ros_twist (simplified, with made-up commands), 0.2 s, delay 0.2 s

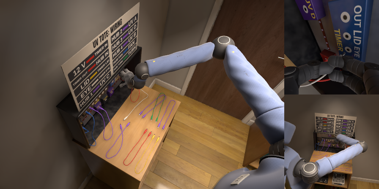R 993 -211 170, 74 -22 -64, 64 -7 77, 0, tips 0 -8 160, 15 2 159, -15 5 160. Base. Camera 311 341 1132, 41 -45 -79, -68 -73 7

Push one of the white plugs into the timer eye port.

twist: {linear: {x: 0.018, y: 0.005, z: 0.002}, angular: {x: 0.00, y: 0.00, z: 0.00}}
gripper: {position: 0.000}
thumb: {thumb_x: 0.000, thumb_y: 0.000, thumb_z: 0.000}
index: {index_x: 0.000, index_y: 0.000, index_z: 0.000}
middle: {middle_x: 0.000, middle_y: 0.000, middle_z: 0.000}
cmd_vel: {linear: {x: 0.000, y: 0.000}, angular: {z: 0.00}}
